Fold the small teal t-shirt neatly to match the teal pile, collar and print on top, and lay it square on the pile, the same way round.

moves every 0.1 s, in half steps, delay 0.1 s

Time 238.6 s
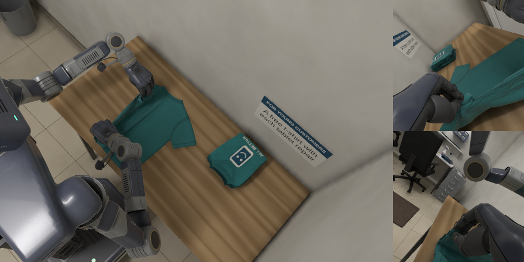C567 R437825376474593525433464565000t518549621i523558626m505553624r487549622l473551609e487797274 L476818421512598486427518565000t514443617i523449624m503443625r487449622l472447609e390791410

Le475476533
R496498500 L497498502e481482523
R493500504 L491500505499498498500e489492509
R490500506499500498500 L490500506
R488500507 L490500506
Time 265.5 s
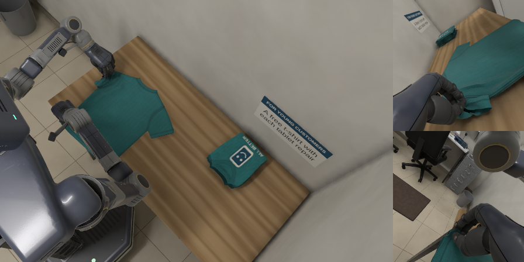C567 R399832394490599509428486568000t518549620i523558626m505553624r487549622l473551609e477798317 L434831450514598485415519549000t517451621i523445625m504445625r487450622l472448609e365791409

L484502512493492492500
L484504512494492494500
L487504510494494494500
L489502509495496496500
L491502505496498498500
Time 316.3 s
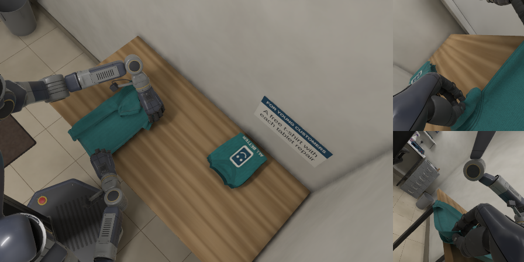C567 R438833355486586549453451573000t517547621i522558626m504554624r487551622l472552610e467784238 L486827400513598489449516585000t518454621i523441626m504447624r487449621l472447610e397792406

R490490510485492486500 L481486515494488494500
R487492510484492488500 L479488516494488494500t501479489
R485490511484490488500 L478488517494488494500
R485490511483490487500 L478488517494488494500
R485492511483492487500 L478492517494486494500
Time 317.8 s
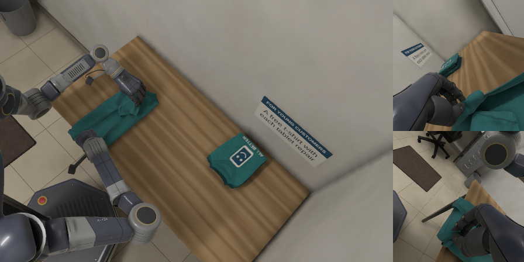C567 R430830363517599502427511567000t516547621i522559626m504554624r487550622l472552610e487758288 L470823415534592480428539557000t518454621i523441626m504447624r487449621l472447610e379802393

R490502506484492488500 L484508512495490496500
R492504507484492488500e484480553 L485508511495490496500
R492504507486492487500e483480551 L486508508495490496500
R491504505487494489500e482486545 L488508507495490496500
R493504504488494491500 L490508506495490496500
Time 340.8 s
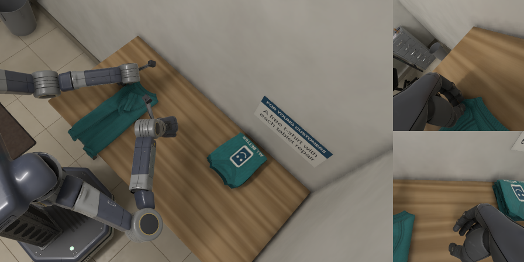C567 R497813385470591529593521531022t515529625i521565625m504565625r487566622l472568609e488763283 L460837444509599492551489415000t517456622i522442625m505445624r487448621l472446609e393785407

hold
R498498504500502500500 L498498501496500498500t502477489m500508497
R496498509500504500500 L497498502495500496500
R495500512497506499500 L496496500494500494500r500501500l500501500
R495500515497506499500 L496496500493500492500t502476488i498518493m500508496
R493500516497508499500 L494496501492500491500
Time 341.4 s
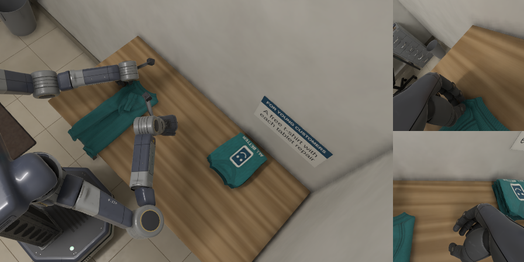C567 R497813388471591529594521528022t515529625i521565625m504565625r487566622l472568609e489763286 L460836444513598488550483415000t517456622i523442626m504445625r487449621l472447609e391787407

R494502517496508498500 L496496500491502489500r500501500l500501500
R493502520496508498500e510494538 L496494500490502490500
R492502523496510500500 L495494503489502488500m501508497
R493504525495512499500 L495494503489502485500
R490504527495512499500 L494496501488500486500
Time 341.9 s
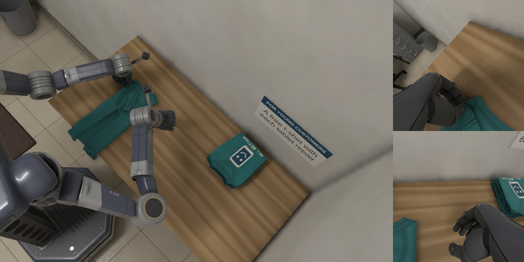C567 R496815393474593527596521518022t515529625i521565625m504565625r487566622l472568609e491763296 L460835444523595478546469417000t517456622i523442626m505446625r487449621l472448609e386790408

R489504529495512499500 L494496501488500486500m500508496r500501500
R489504529495512499500 L494494501488502486500e482506508
R490506531493514500500 L494496501488502486500
R490506531493514500500 L497496502488502486500l500501500
R488506532494514497500 L496496500488502486500t502475488
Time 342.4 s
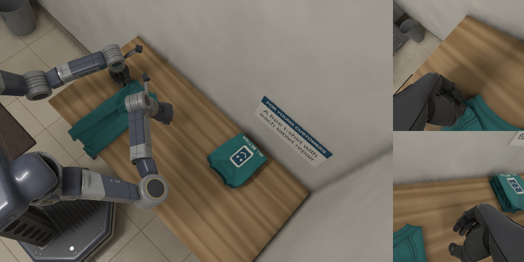C567 R493816402478594524598522504022t515529625i521565625m504565625r487566622l472568609e491763310 L460834444535587466540454421000t517456622i524442626m504447625r487450621l472448609e381792409

R488508532494516497500 L494496501489502488500
R488508532493516500500e493492560 L496498500490500487500i496518493
R487508530493514500500 L496498500491500489500t502476487
R489510529494514497500 L496498500492500491500i497519492
R489510529494516497500 L497498499493502492500
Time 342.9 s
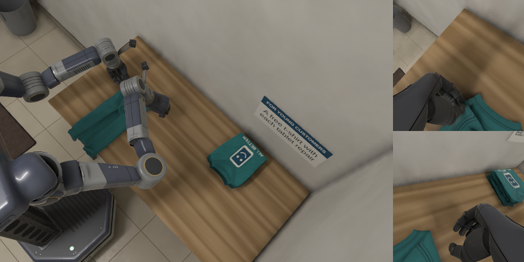C567 R491819411483596521597520489022t515529625i521565625m504565625r487566622l472568609e488762326 L459833444544580458534442426000t516455623i521441626m504447625r487450621l472449609e378794408

R490510527493516500500 L497498499494502494500
R491512524493514500500 L498498501494500494500
R491512521494514497500
R491512521495514499500
R492512518495514499500
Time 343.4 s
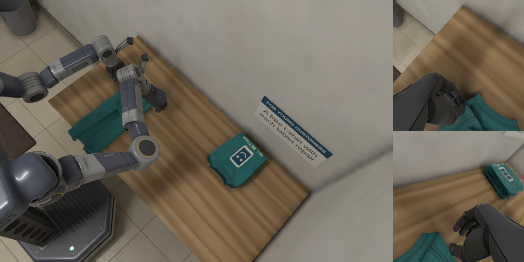C567 R489823418487598516594517472022t515529625i521565625m504565625r487566622l472568609e483762339 L459833444546576455531438428000t516455623i521441626m504447625r487450621l472449609e377795408

R493512516495514499500
R493512511495512499500
R493510508495512499500
R495510507495510499500
R497510506495510499500
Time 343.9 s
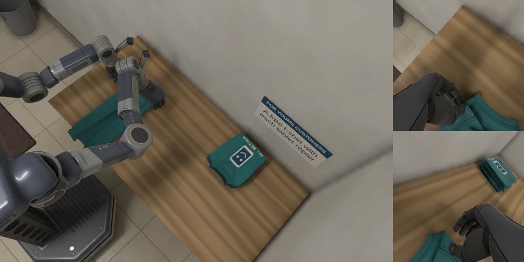C567 R488827421490599512591514462022t515529625i521565625m504565625r487566622l472568609e477762348 L459833444546576455531438428000t516455623i521441626m504447625r487450621l472449609e377795408

R498510504497510499500
R497510502497508499500
R496508500497506499500
R497506499497506499500
R499506498497506499500
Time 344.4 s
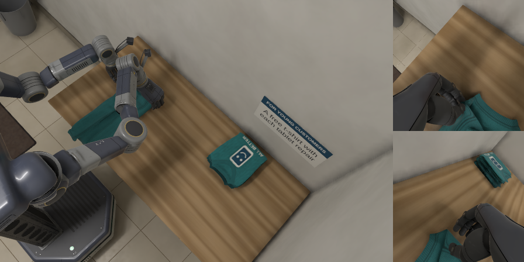C567 R487830422491599510588513454022t515529625i521565625m504565625r487566622l472568609e473762352 L459833444546576455531438428000t516455623i521441626m504447625r487450621l472449609e377795408

R497504499497504499500
R499502498
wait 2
R499498498
hold
L498498497
L500498496
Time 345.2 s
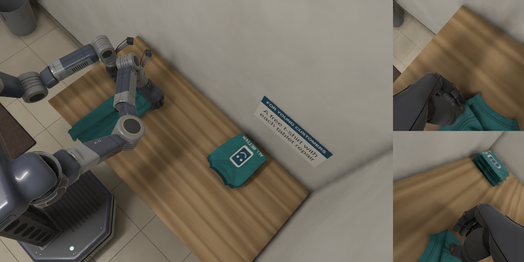C567 R487830422491599509587512453022t515529625i521565625m504565625r487566622l472568609e471762354 L459833444546576455531438428000t516455623i521441626m504447625r487450621l472449609e377795408

hold
hold
hold
R498504497t500497500i500502500m500502500r500502500l500502500
R498510497
R498514497
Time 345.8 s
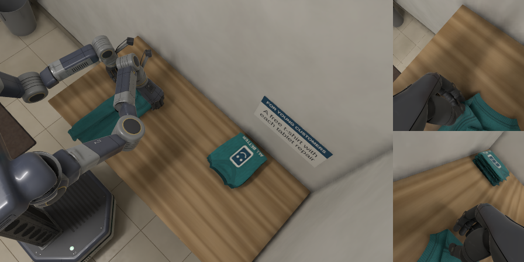C567 R487832422491599509587512453025t515527625i521567625m504567625r487568622l472569609e471763353 L459833444546576455531438428000t516455623i521441626m504447625r487450621l472449609e377795408

R498514497
R500512496e496498505
R500510496
R499508498
R497508499
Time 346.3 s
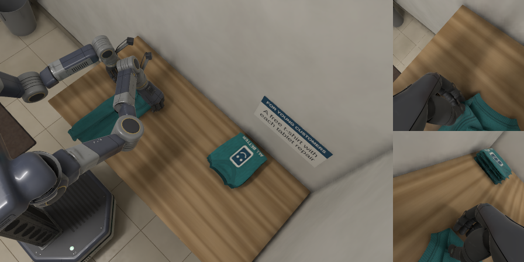C567 R487835422491599509587512453026t514526625i521567625m504567625r487568622l472570609e470763354 L459833444546576455531438428000t516455623i521441626m504447625r487450621l472449609e377795408

R499508498
R501508497
hold
hold
Rt501502500r500497500l500497500
Rt501508498i500497499m500498499r500494500l500494500
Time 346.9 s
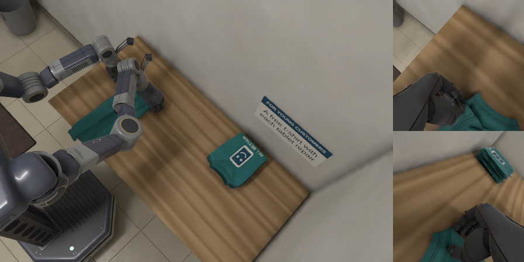C567 R487837422491599509587512453026t515526625i521567625m504567625r487568622l472569609e469764354 L459833444546576455531438428000t516455623i521441626m504447625r487450621l472449609e377795408

Rt501514497i500494499m500497499
Rt501516495i500492498m500496499
Rt501515495i499492498m500496499
Rt502516493i499491497m500494498r500498500l500498500
Rt502514494i499492497m500494498
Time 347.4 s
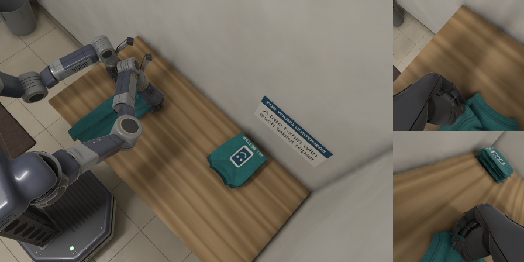C567 R487837422491599509587512453001t516544619i520559623m504562624r487562622l472564609e469764354 L459833444546576455531438428000t516455623i521441626m504447625r487450621l472449609e377795408

Rt502513495i500491497r500498500
Rt502514494i500490497m501496499r500498500l500498500
Rt502515493i500488496m501496499r500498500
Rt502515493i499487496m500495499r500497500l500497500
hold
Rt502516493i499486496m500495499r500498500
Rt502517492i500485495r500498500l501498500
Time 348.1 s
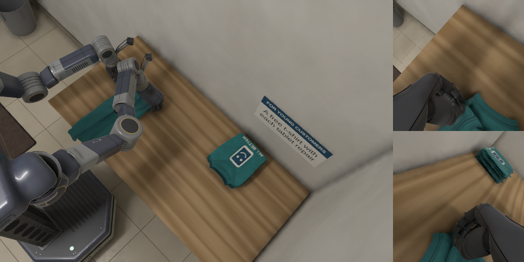C567 R487837422491599509587512453000t516546620i520560625m504558624r487557622l472559609e469764354 L459833444546576455531438428000t516455623i521441626m504447625r487450621l472449609e377795408

Rt502518492m501494499r500498500
Ri500484494m500494498r500498500l500498500
Rt502519491r500498500l500498500
Ri499483494m500493498r500498500l500498500
Rm501493497
Rt502519490l500498500
Rt502520490i497483493m500493497r500498500
Rm500493497
Rr500499500
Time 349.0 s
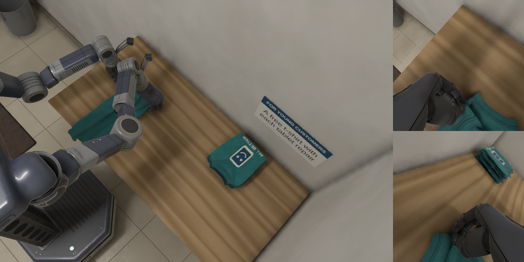C567 R487837422491599509587512453000t515546621i520559625m504556624r487552622l472554609e469764354 L459833444546576455531438428000t516455623i521441626m504447625r487450621l472449609e377795408

Ri500482493
hold
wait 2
Rt503521490
R498500497
Rr500499500l500499500
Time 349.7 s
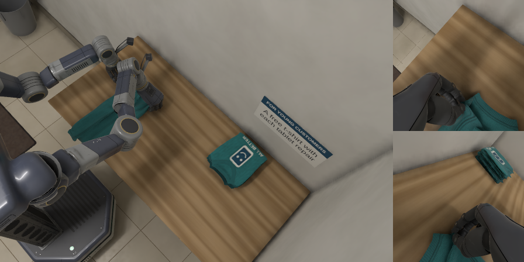C567 R487837422491599509587512453000t516547621i523559626m504556625r487552622l472554609e470764354 L459833444546576455531438428000t516455623i521441626m504447625r487450621l472449609e377795408

R500498496t503521489i497481493m501492497
hold
Rl500499500
Rt503522489i499480492m500492496r500499500
Rl500499500
R499498498503500501500
R499496498504500502500
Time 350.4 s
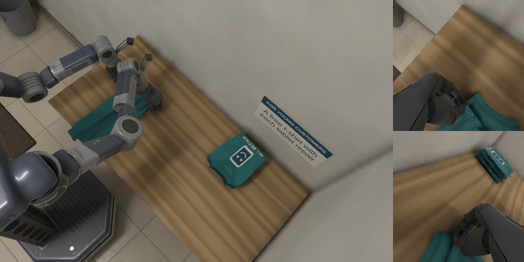C567 R487837422491599509587512453000t515547622i520559626m504556625r487551622l472553609e470764353 L459833444546576455531438428000t516455623i521441626m504447625r487450621l472449609e377795408

R500494496505498504500 L498496497502502499500
R500494496507498505500
R500494496508498507500t504522488 L497496499502502499500
R499492498509496508500 L497496499502502499500
R500492496509496508500 L498496497502502499500
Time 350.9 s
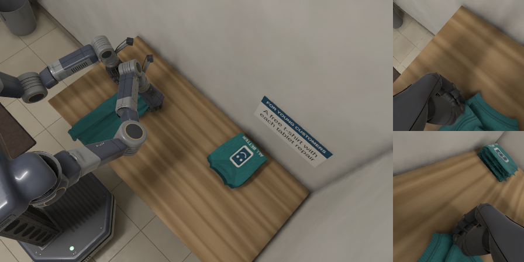C567 R487835421486598515587519455000t515547622i520559626m504556625r487551622l472552609e474765348 L459832444546577455530439427000t516455623i521441626m504447625r487450621l472449609e377795408

R500492496510496510500 L498496497502502499500
R500492496513496511500 L499494498501502497500
R500490496513496511500 L497494499501502497500
R499490494513496511500 L496494498503504498500
R499490494513494511500 L498494497
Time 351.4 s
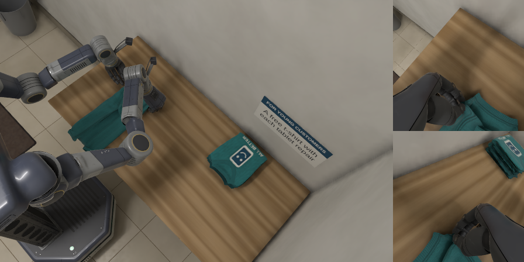C567 R487833421476594525586532461000t515547622i520559626m504556625r487551622l472552609e479767340 L459831443546576455527440425000t516455623i521441626m504447625r487450621l472449609e376796407

R499490494513494511500e515504470 L498494497502502499500
R500490496513496511500e515502473 L498492497501502497500
R500490496513496511500 L496494498501504497500
R500490496513496511500 L496494498502504499500
R499492494512496509500 L495492496503502498500
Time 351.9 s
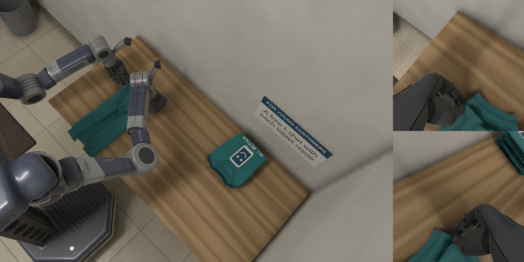C567 R487831420465587535584546470000t515547622i520559626m504556625r487551622l472552609e483770331 L458830443546576455524440423000t516455623i521441626m504447625r487450621l472449609e375796407

R497492495512496509500 L495492496
R497492495511496507500 L496494498502502499500
R500494496508496507500 L496494498
R498494497508496507500m501491496 L496494498502502499500
R498494497508498507500
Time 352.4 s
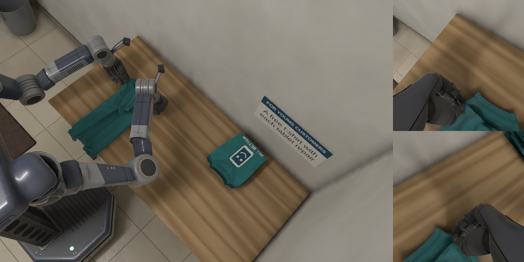C567 R487829420457580542581555478000t515547622i520559626m504556625r487551622l472552609e483772325 L458828442546577456522442422000t516455623i521441626m504447625r487450621l472449609e374797406

R500496496506498506500 L499496498501502497500
R498496497505498504500r500499500
L497498499
hold
hold
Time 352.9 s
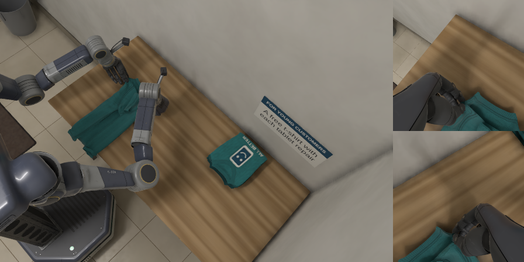C567 R486828419454576545579559482000t515547622i520559626m504556625r487550622l472552609e483774322 L458828442547577456521442421000t516455623i521441626m504447625r487450621l472449609e374797406

hold
R495490496502494496500 L495490496503506498500
R492480493505488493500 L492480493507512496500
R490474490508486491500 L490476490508514493500
R490474487508486491500 L490476490508514491500
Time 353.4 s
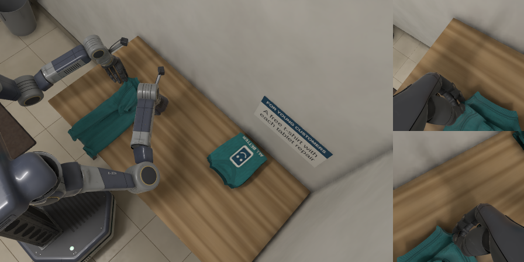C567 R485824418454577544583555490000t515547622i520559626m504556625r487550622l472552609e484774319 L456825441546577455513444418000t516455623i521441626m504447625r487450621l472449609e372798405

R489474488509486492500e508496477 L490476490508514491500
R489474488509486492500 L487476489508516491500
R488472486510484490500 L486474487510518490500
R486472483510482490500 L485474486512518489500
R483472482511482491500 L482474485512518489500
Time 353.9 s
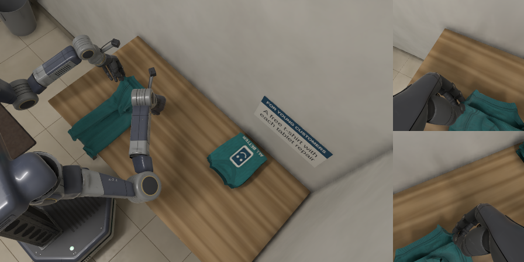C567 R482816414454577545588547509000t515547622i520559626m504556625r487550622l472552609e485774311 L453817438546577456493453412000t516455622i521441626m504447625r487450621l472449609e366801402

R482472480511480491500 L482474485512520489500
R481472479512480489500 L483476482512520489500
R481474479512480489500e501498462 L480476481512520489500
R478474478512480489500 L479476480512522489500
R477474476514478488500 L477476481513522486500
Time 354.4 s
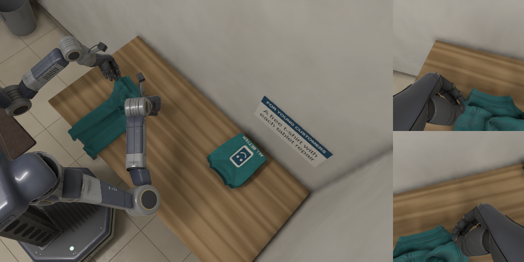C567 R477810409454577544589537529000t515547622i520559626m504556625r487550622l472552609e485774301 L448811433546577456473465410000t516455622i521441626m504447625r487450621l472449609e360804397

R476478475514478488500 L476478479513522486500
R475478473514478488500 L475480477513522486500
R472480472515476487500e490500455 L474482476513524486500
R474484471515476487500 L472484475515524487500
R474486471514476485500 L472486475515524487500
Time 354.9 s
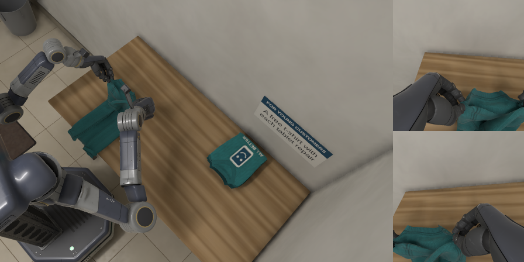C567 R470804401454577545582518554000t515547622i520559626m504556625r487550622l472552609e482776287 L441806426546577456448483416000t516455622i521441626m504447625r487450621l472449609e352807389

R471486470514476485500 L472488475513524486500
R471488470515476487500 L473488474514524485500
R471492470515474487500 L471490473514524485500
R472494468514474488500e490480450 L471494473514524485500
R472496468514476488500e494472453 L471496473514524488500
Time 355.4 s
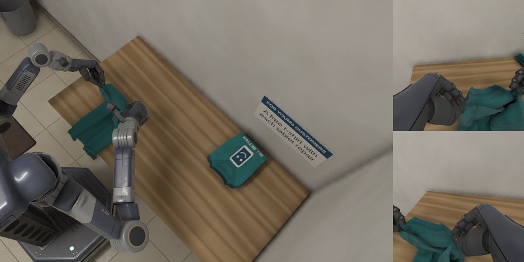C567 R463802393454577545570500572000t515547622i520559626m504556625r487550622l472552609e477774273 L434803420547577456431501428000t516455622i521441626m504447625r487450621l472449609e346808378

R470498469515478487500e493470456 L471498473514524488500
R471498470514478485500e497464458 L472500472513524486500
R471500470513476486500e503456466 L471502473513522486500
R471504470514476488500e511446471 L471502473514522488500
R471506470514478488500e518438478 L471504473514522488500
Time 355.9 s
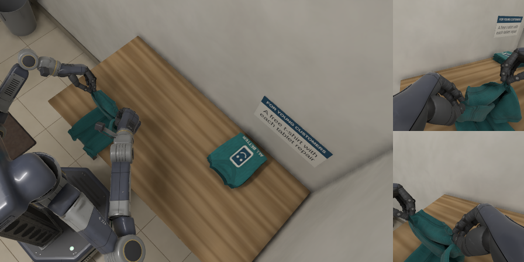C567 R456802385454576545551481584000t515547622i520559626m504556625r487550622l472552609e477763262 L427804412546577456418519446000t516455622i521441626m504447625r487450621l472449609e342807367

R471508470512478489500 L472508475514522488500
R472510472512478489500 L474510476512520489500
R473512474512480489500 L474512476512520489500
R474512476512480489500 L474514476512520489500
R474514476512480489500 L475514477510520490500
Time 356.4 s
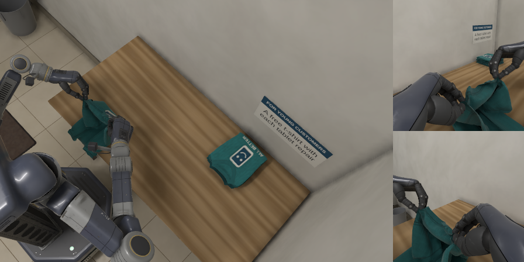C567 R449805377454577545531466589000t515547622i520559626m504556625r487550622l472552609e485743264 L420807405547577456412534466000t516455622i521441626m504447625r487450621l472449609e339805358

R475516477512482489500 L475516477510520490500
R475518477511482491500 L476518479512518489500
R476520479511482491500 L477518481510518490500
R479520480510482490500 L480520481510518490500
R480520481510482490500 L481522483510516490500
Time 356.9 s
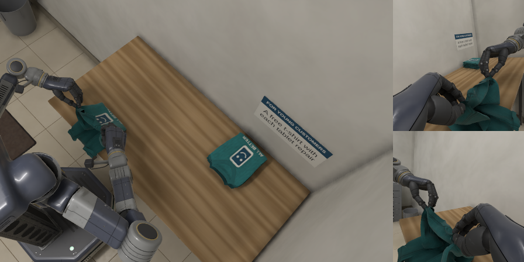C567 R443811371454576545511455588000t515547622i520559626m504556625r487550622l472552609e489738269 L414812400547577456412545486000t516455622i521441626m504447625r487450621l472449609e338804353

R481522483508482491500 L482520485509516492500
R482522485508484491500e499518503 L484520484509516492500
R483522487508486491500e489530485 L485520486509516492500
R487522485509486492500e485532478 L486520487507514492500
R488520486508486493500e487530485 L486520487507514492500
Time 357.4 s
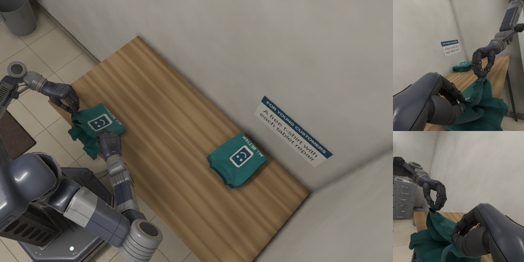C567 R439817367454576545494447584000t515547622i520559626m504556625r487550622l472552609e487744268 L410817396547576456415553502000t516455622i521441626m504447625r487450621l472449609e338803352

R488520491508488493500e490528490 L487520489508512493500
R488520491507488492500e491524492 L490518490508512493500
R490518490505488493500e493518495 L491518492506512494500
R493516492504490495500e495516499 L492516493506510494500
R495510496e496512500 L494508497
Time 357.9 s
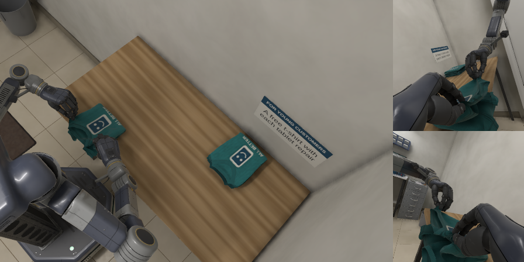C567 R437823364453576544481442580000t515547622i520559626m504556625r487550622l472552609e485750266 L408823393547576456420558515000t516455622i521441626m504447625r487450621l472449609e338803352

R496502498502498499500e497506499
hold
hold
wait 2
R497500502 L498500501
hold
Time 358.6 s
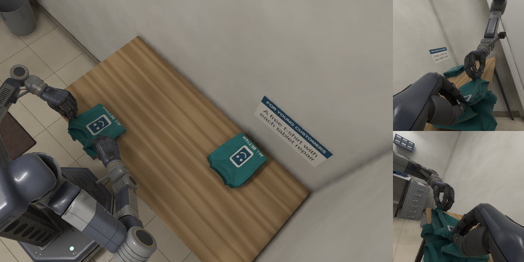C567 R437823364453576545481442579000t515547622i520559626m504556625r487550622l472552609e484751266 L408823393547577456420558516000t516455622i521441626m504447625r487450621l472449609e338803352

hold
L497500499
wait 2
R497500499502500499500 L496500498502502499500
R495502496503498498500 L495502496502504496500
R494504494502496496500 L495504496502504496500
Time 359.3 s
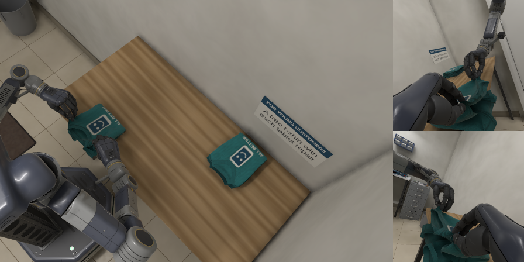C567 R436823364453576545480441578000t515547622i520559626m504556625r487550622l472552609e484752266 L407823393547576456421559517000t516455622i521441626m504447625r487450621l472449609e338803352

R494504494502494496500 L494504497502506496500
R493504495503494498500e497508499 L493504495502506496500
R493506495505494497500e494512497 L493506495504506495500
R494508494505494497500e495512499 L492508493504508495500
R493508492504492495500e496510500 L492508493503508494500
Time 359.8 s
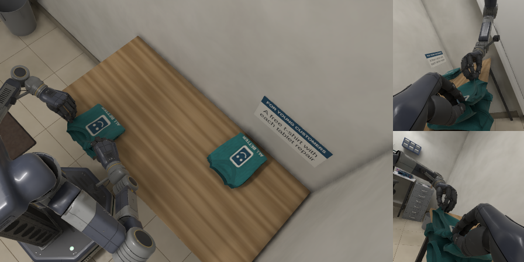C567 R435825362453576546474439575000t515547622i520559626m504556625r487550622l472552609e483754265 L406825391547576455424561524000t516455622i521441626m504447625r487450621l472449609e338803353

R494510494504492495500e496512500 L494510494503508494500
R494510494507492496500 L494510494504508495500
R494510494507492496500 L493510495504508495500
R494512494504492495500 L493512495504508495500
R493512495504492495500 L494512494503508494500
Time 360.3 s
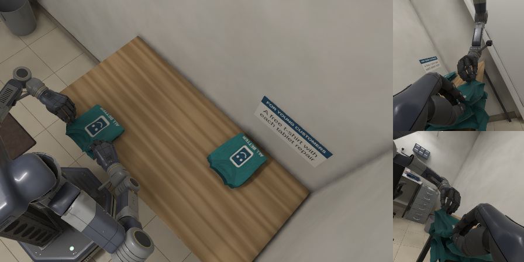C567 R434828361453575546466436569000t515547622i520559626m504556625r487550622l472552609e483756266 L405828390547575455430563532000t516455622i521441626m504447625r487450621l472449609e338804354

R494512497505492497500 L495512496503508494500
R494512497505492497500 L495512499504506495500
R496512498504494495500 L496512498504506495500
R496512498504494495500 L495510496504506495500
R496510498505494497500 L495510496502506496500
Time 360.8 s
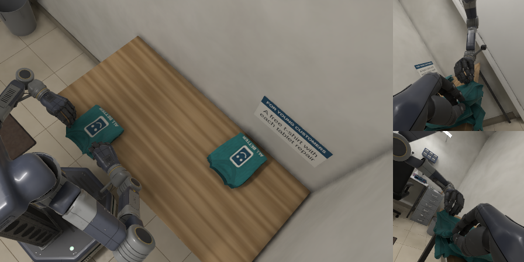C567 R433832360452575546459435564000t515547622i520559626m504556625r487550622l472552609e483759268 L404832389548575454435566538000t517455622i521441626m504447625r487450621l472449609e338804356

R497508499503496498500 L496510498502506496500
R499506498 L497508499
R499504498502498499500
hold
hold
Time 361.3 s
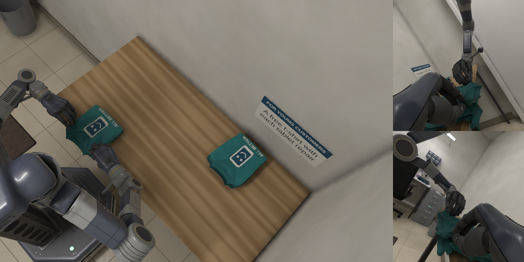C567 R433833360452574547457434561000t515547622i520559626m504556625r487550622l472552609e483760269 L404833389548574454437566541000t517455622i521441626m504447625r487450621l472449609e339804357

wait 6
R499500503 L501500502 B499500500
R503500505 L503500505 B496500500
R507498508 L507498508 B494500500
R508498509 L508498509 B492500500
R510500513 L510500513 B491500500
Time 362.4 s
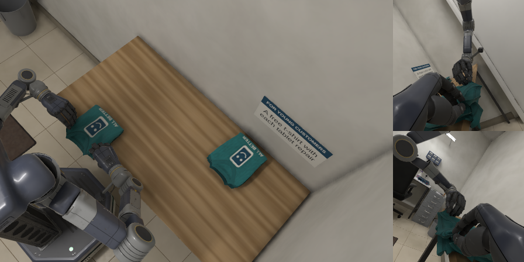C567 R433833360452574547457433561000t515547622i520559626m504556625r487550622l472552609e482760269 L404833389548574454437566541000t517455622i521441626m504447625r487450621l472449609e338805357

R513500515 L513500515 B489500500
R514498517 L516498516 B488500500
R517500518 L517498518 B487500500
R518500520 L516500521 B486500500
R519498521 L517500522 B484500500
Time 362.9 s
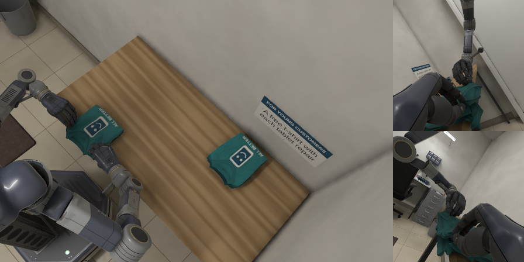C567 R433833360452574547457434561000t515547622i520559626m504556625r487550622l472552609e479761268 L404833389548574454437566541000t517455622i521441626m504447625r487450621l472449609e335807358

R519498521 L519500521 B484500500
R519498521 L518498520 B485500500
R519500521 L518500520 B485500500
R519500521 L519500521 B485500500
R515500519 L518500520 B486500500
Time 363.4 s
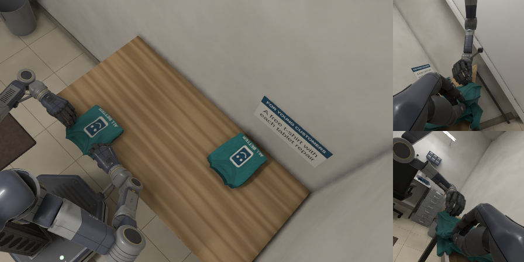C567 R433833360452574547457434561000t515547622i520559626m504556625r487550622l472552609e475761268 L404833389548574454437566541000t517455622i521441626m504447625r487450621l472449609e332808359

R514500517 L514498517 B487500500
R513498515 L513498515 B488500500
R512498514 L512500514 B490500500
R509500511 L511500512 B492500500
R508500509 L508500509 B494500500
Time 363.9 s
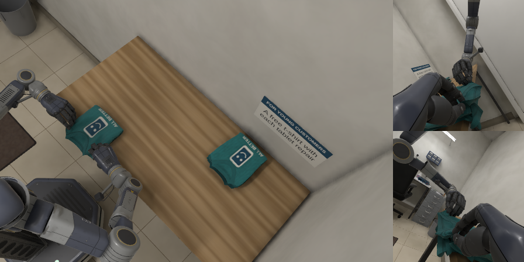C567 R433833360452574547457434561000t515547622i520559626m504556625r487550622l472552609e472761267 L404833389548574454437566541000t517455622i521441626m504447625r487450621l472449609e330808360

R504500507 L504500507 B495500500
hold
R500498500
hold
hold
